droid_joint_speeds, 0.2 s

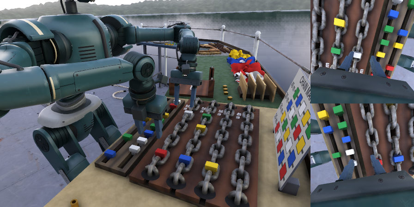R joints 88 51 -91 117 -87 77 -25, 400 -150 78, 0 21 -98, 100 -1 -1, 50. L joints 89 37 -92 107 -88 77 -20, 431 81 77, 0 -20 -98, -100 0 0, 50. Torso joints 381. Base. Camera 640 -607 399, -39 82 -41, 91 42 -3

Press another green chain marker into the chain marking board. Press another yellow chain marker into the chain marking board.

[-0.03, 0.13, 0.01, 0.77, -0.17, -0.02, 0.66, 0.55, -0.01, 0.13, -0.01, 0.58, -0.12, -0.03, 0.46, 0.55, 0.000, 0.000, 0.000, 0.00]
